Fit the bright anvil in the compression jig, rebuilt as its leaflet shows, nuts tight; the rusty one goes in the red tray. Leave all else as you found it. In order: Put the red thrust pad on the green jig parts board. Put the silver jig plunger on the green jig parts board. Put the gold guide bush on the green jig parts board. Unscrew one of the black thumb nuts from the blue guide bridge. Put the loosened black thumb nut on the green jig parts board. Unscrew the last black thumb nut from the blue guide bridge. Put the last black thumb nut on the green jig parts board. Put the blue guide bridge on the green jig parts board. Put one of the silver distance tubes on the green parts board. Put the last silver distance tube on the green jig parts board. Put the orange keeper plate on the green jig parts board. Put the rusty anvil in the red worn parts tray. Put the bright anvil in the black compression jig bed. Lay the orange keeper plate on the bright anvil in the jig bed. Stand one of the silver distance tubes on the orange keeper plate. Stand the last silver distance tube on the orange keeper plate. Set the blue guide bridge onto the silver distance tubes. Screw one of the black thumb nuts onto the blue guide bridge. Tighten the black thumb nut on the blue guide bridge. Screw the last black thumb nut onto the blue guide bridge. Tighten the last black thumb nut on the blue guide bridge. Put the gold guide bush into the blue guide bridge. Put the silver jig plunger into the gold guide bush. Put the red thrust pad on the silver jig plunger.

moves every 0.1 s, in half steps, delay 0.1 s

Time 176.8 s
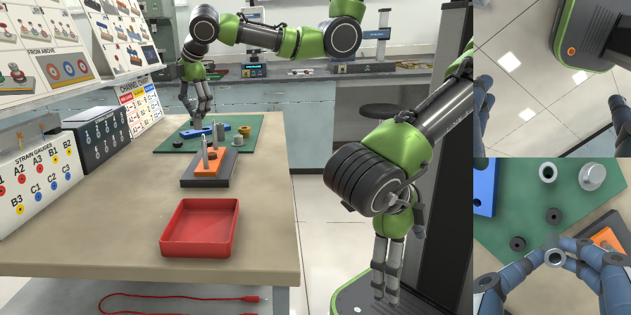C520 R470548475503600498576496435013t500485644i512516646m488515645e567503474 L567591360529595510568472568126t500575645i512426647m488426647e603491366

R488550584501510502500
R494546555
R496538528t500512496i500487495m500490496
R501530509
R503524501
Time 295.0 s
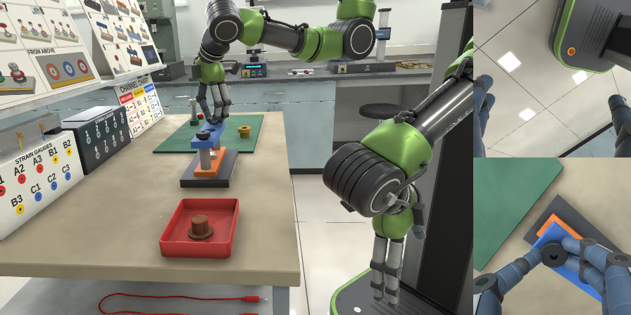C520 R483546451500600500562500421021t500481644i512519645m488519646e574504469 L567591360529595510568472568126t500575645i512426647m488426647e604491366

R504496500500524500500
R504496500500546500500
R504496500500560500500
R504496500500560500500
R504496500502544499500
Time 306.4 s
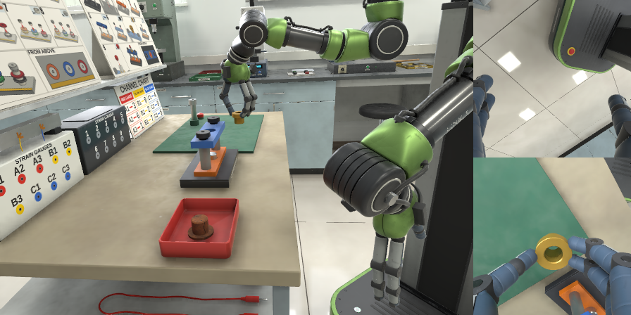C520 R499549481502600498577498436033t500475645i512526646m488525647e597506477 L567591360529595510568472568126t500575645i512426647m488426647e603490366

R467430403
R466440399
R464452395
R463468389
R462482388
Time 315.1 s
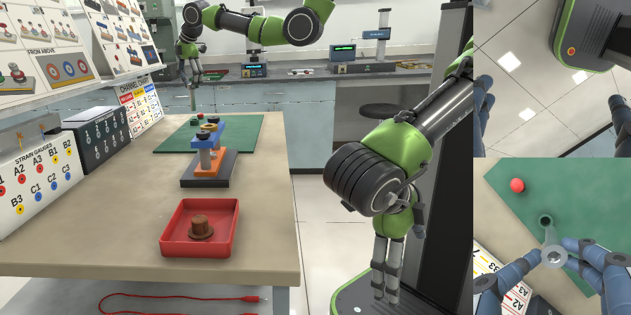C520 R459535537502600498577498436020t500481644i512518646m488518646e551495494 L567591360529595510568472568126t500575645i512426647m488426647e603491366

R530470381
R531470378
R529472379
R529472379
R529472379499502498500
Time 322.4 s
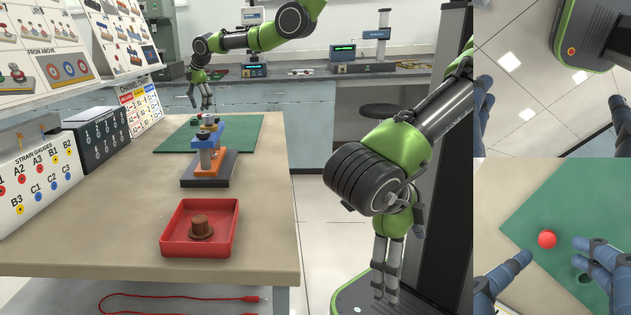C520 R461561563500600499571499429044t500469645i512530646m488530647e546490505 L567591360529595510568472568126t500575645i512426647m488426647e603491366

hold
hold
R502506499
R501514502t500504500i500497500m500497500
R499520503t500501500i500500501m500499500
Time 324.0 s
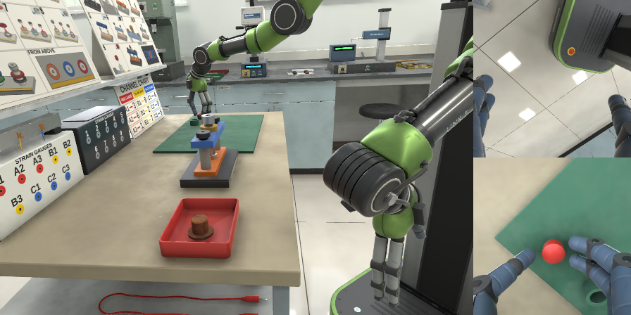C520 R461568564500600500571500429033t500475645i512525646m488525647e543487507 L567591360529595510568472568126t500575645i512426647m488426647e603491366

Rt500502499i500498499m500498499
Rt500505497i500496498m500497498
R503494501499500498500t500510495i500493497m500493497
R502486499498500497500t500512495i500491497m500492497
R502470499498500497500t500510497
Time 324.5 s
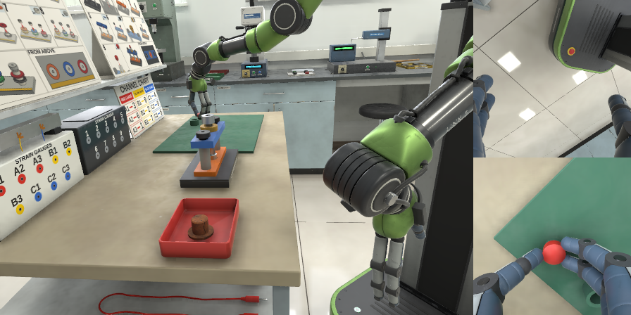C520 R461569564500600499571500429018t500483644i512518646m488517646e543487508 L567591360529595510568472568126t500575645i512426647m488426647e603491366

R503454493
R506438475i500491497
R512432450
R518442419
R520454394
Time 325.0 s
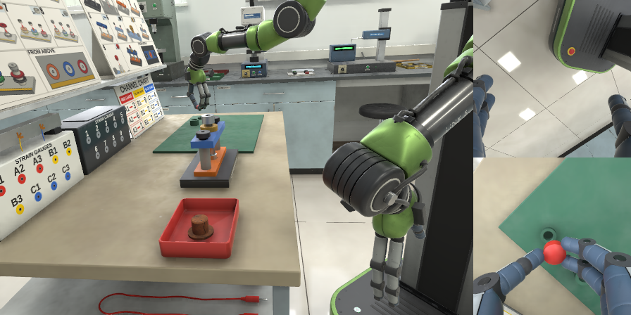C520 R461559561501600499571498429017t500483644i512518646m488517646e546490504 L567591360529595510568472568126t500575645i512426647m488426647e603491366

R521462381499498498500
R521464377
R523464376
R523464376
R524464378
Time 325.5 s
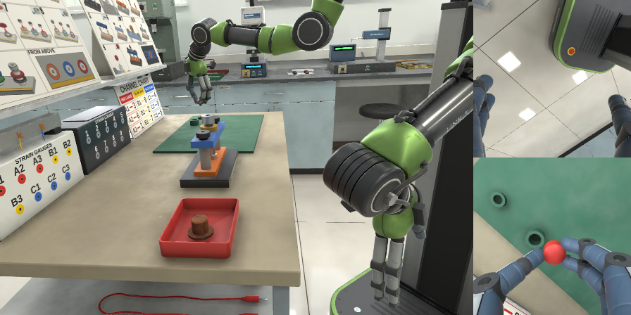C520 R465549535502600499571498430017t500483644i512518646m488517646e557499491 L567591360529595510568472568126t500575645i512426647m488426647e603491366

R523466376
R523466376
R523464376
R521464377
R523464376
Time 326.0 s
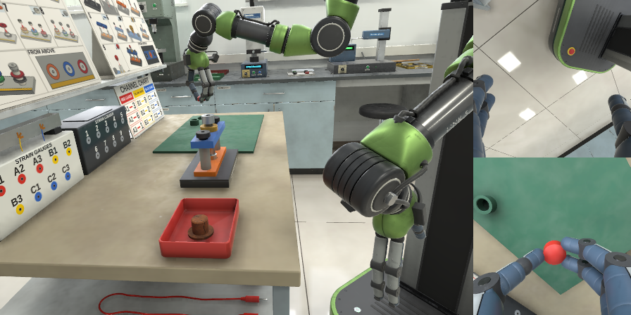C520 R470542507502600499571498430017t500484644i512518646m488517646e565502481 L567591360529595510568472568126t500575645i512426647m488426647e603491366

R521464377497498499500
R523466376
R523468376
R523470376
R523476376
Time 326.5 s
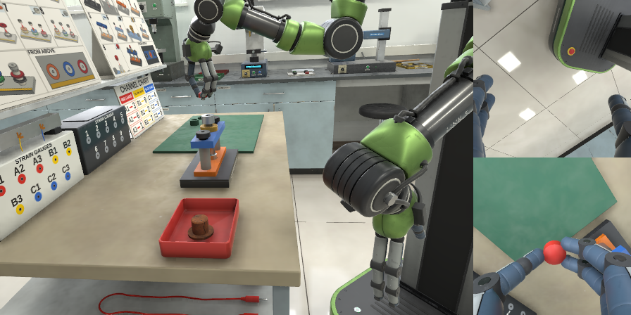C520 R475534480502600498572498431017t500484644i512518646m488517646e569503475 L567591360529595510568472568126t500575645i512426647m488426647e603491366

R521480374
R522488372
R521494374
R521498381
R520502394500498500500
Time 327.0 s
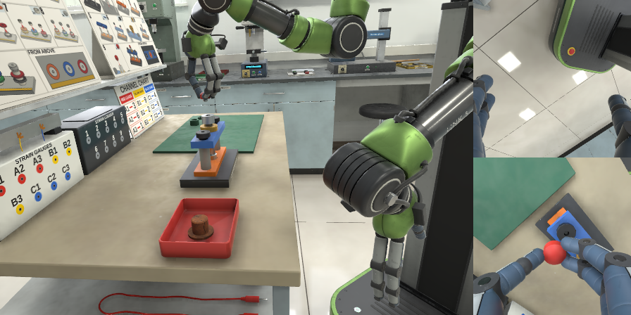C520 R479531451502600498572498431017t500484644i512518646m488517646e568503468 L567591360529595510568472568126t500575645i512426647m488426647e603491366

R516508422
R510514452
R506512480
hold
R503500501
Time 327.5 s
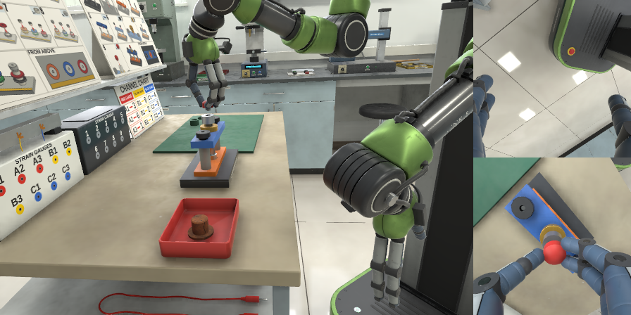C520 R482533435502600499573498431017t500484644i512518646m488517646e566502463 L567591360529595510568472568126t500575645i512426647m488426647e604491366

hold
hold
R500502500497500499500
R498506501
R499512503497500499500
R501516502497500499500
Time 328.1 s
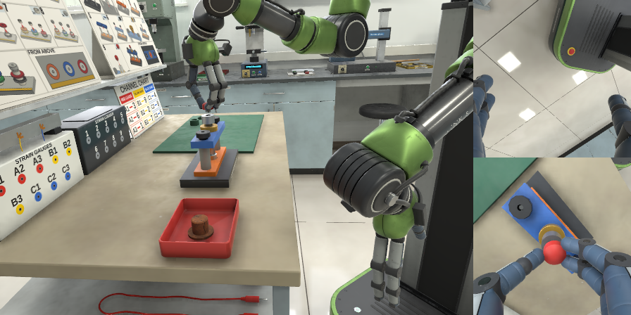C520 R482534435502600498573497431017t500484644i512518646m488517646e566502463 L567591360529595510568472568126t500575645i512426647m488426647e603491366

R503516501
R503514501
hold
hold
hold
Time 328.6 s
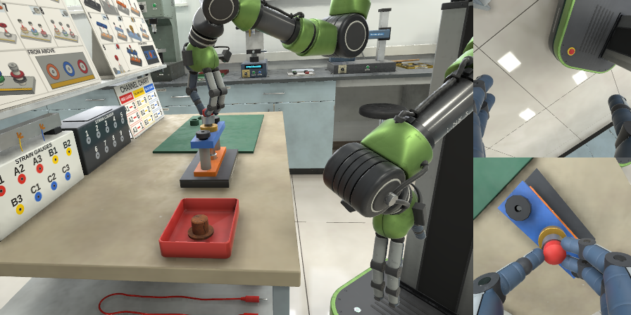C520 R481537435503600496573496431017t500484644i512518646m488517646e567502464 L567591360529595510568472568126t500575645i512426647m488426647e603491366

R502496499t500506498i500493497m500494498
R502494499t500502499i500497499m500498499
Rt500499500i500501500m500501500
R503492501t500498500i500502500m500502500
R503484501t500497500i500504500m500504500
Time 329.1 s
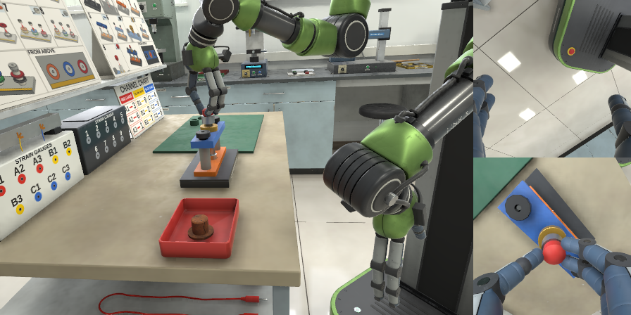C520 R481537435503600496573496431019t500482644i512519646m488517646e567502464 L567591360529595510568472568126t500575645i512426647m488426647e603491366

R503474501t500496500i500504500m500504500
R506454501t500487500i500512500m500512500
R512438504t500482501i500516501m500517501
R533434512500496500500
R559442523500490500500
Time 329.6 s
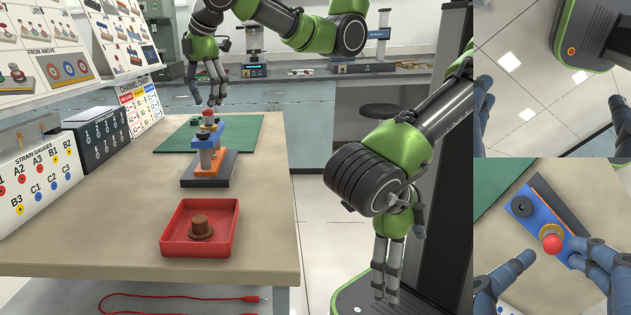C520 R482530435502600496573496431043t500470645i512530646m488529646e566502463 L567591360529595510568472568126t500575645i512426647m488426647e603491366

R583452531500486500500m500504500
R595460536500484500500
R592466535500486500500t500499500
R582472530500488500500
R560480522500492500500
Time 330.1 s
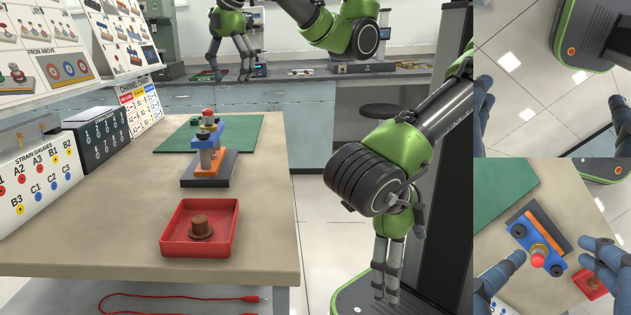C520 R499519441502600496579496439059t500462645i512537647m488538647e577505469 L567591360529595510568472568126t500575645i512426647m488426647e603491366

R539488514501494497500
R521494508
hold
R504498502500500500500
hold
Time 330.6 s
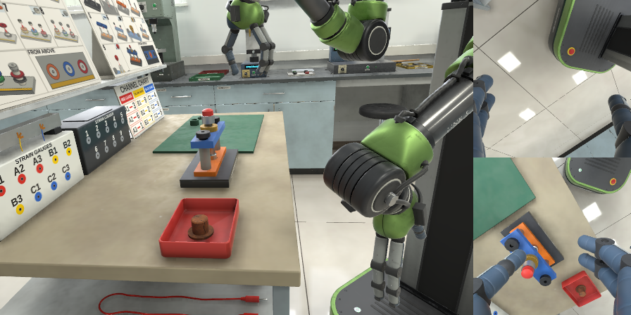C520 R507516444503600497581496442059t500461645i512537647m488538647e584506472 L567591360529595510568472568126t500575645i512426647m488426647e603491366

hold
hold
hold
hold
hold
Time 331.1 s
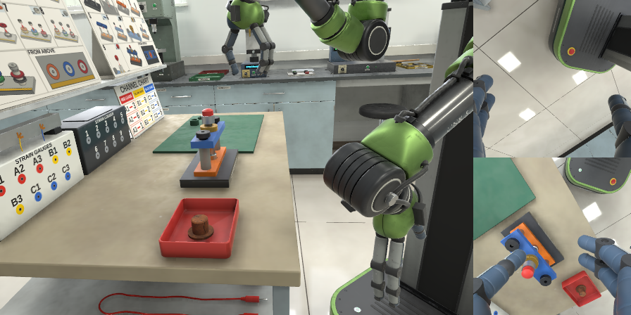C520 R507516445503600496581496442059t500461645i512537647m488538647e584506472 L567591360529595510568472568126t500575645i512426647m488426647e603491366

hold
hold
hold
hold
hold
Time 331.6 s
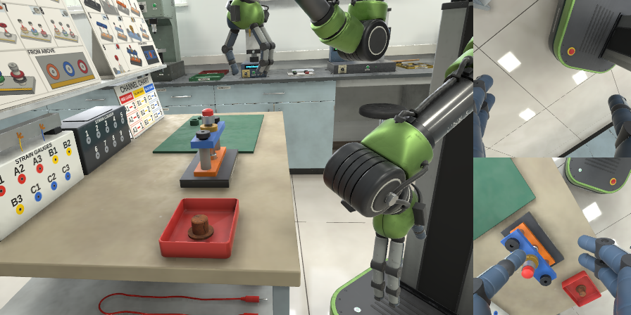C520 R507516445503600496581496442059t500461645i512537647m488538647e584506472 L567591360529595510568472568126t500575645i512426647m488426647e603491366

done
